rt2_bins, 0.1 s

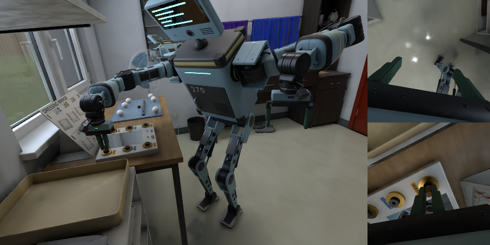R 653 -167 66, -2 -1 -100, 68 -73 -1, 12. L 237 460 172, -1 1 -100, 41 -91 -1, 110. Base. Camera 927 646 474, -64 -66 -39, -69 72 -9

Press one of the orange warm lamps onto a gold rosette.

0 128 128 128 128 128 128 254 128 128 128 128 128 128 0 128 128 128
